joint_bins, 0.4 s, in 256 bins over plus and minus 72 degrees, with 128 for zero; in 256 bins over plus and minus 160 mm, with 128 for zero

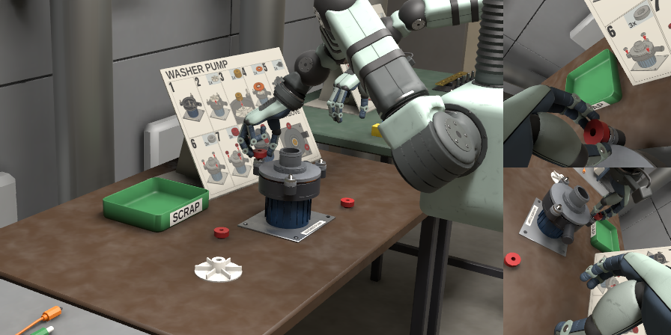R joints 169 51 12 118 24 -37 -83, 424 -247 174, -1 0 -100, 47 88 0, 53, tips 13 6 105, 20 72 106, 6 72 105, -9 34 55. L joints 137 -11 55 94 70 -16 36, 501 9 139, -1 0 -100, -85 -53 1, 25, tips 12 -20 104, 21 -57 105, 5 -57 106, -8 -35 47. Torso joints 657. Base. Camera -330 1405 643, 49 -81 -32, -85 -53 3

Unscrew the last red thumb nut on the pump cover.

128 128 128 128 128 128 127 171 128 128 128 128 128 128 128 128 128 128 128 128 128 165 123 152 79 152 44 101 128 132 128 128 124 128 128 124 128 129 129 129 128 128 128 128
